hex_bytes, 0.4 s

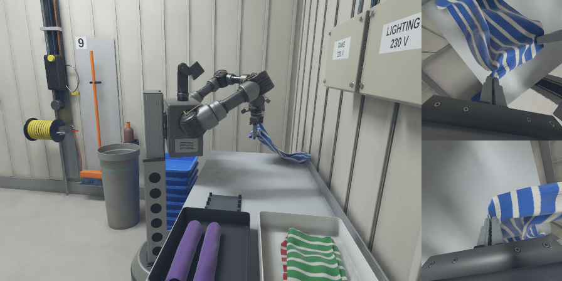R 273 370 1586, 2 100 9, 37 -9 92, 3. L 306 325 1771, -4 96 -27, -81 -19 -56, 3. Base. Camera 558, 0 25 97, 100 -1 0

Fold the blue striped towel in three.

72B71A60882A80E61CFFF8C194974C8D5757538F5A800800800
